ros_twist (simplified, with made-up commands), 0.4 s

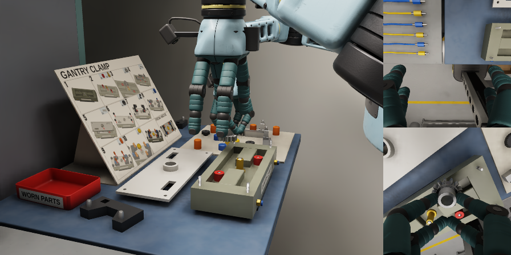R 412 -70 112, -6 4 -100, -54 -84 0, 19, tips 18 -18 130, 19 18 131, -19 6 126, -19 -6 126. L 342 300 238, 0 0 -100, 0 -100 0, 112, tips 19 66 131, 19 -66 131, -19 -66 131, -19 66 131. Base. Camera 200 834 370, 32 -91 -26, -94 -33 0

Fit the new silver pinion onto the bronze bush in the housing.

right_twist: {linear: {x: -0.090, y: 0.142, z: -0.014}, angular: {x: 0.00, y: 0.00, z: -0.09}}
right_gripper: {position: 0.005}
right_thumb: {thumb_x: 0.000, thumb_y: 0.000, thumb_z: 0.000}
right_index: {index_x: 0.000, index_y: 0.000, index_z: 0.000}
right_middle: {middle_x: 0.000, middle_y: 0.000, middle_z: 0.000}
right_ring: {ring_x: 0.000, ring_y: 0.000, ring_z: 0.000}
left_twist: {linear: {x: 0.000, y: 0.002, z: -0.001}, angular: {x: 0.00, y: 0.00, z: 0.00}}
left_gripper: {position: 0.112}
left_thumb: {thumb_x: 0.000, thumb_y: 0.000, thumb_z: 0.000}
left_index: {index_x: 0.000, index_y: 0.000, index_z: 0.000}
left_middle: {middle_x: 0.000, middle_y: 0.000, middle_z: 0.000}
left_ring: {ring_x: 0.000, ring_y: 0.000, ring_z: 0.000}
cmd_vel: {linear: {x: 0.000, y: 0.000}, angular: {z: 0.000}}
